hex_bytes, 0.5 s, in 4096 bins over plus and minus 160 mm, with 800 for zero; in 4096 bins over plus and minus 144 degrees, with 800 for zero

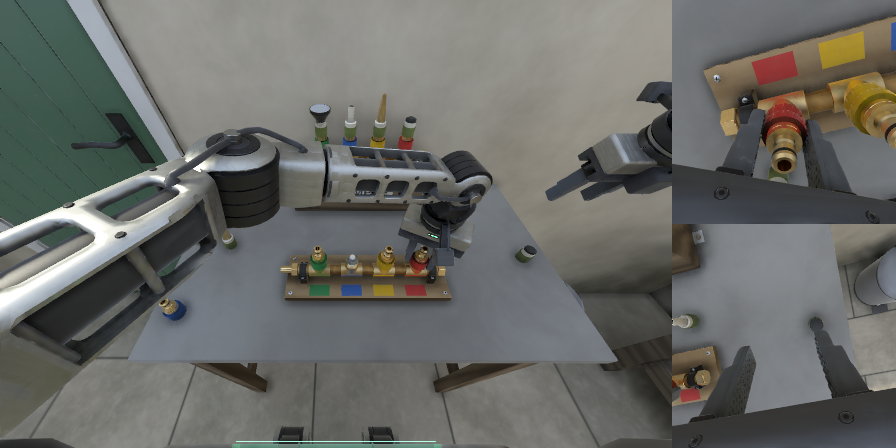R 415 272 309, 0 94 34, 100 0 0, 54. L 174 414 263, 0 100 0, -88 0 47, 34. Base. Head 0 49. Camera 495, 0 75 66, 100 0 0

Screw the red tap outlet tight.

8008008008008008008358047FE800800800800748800800800800800
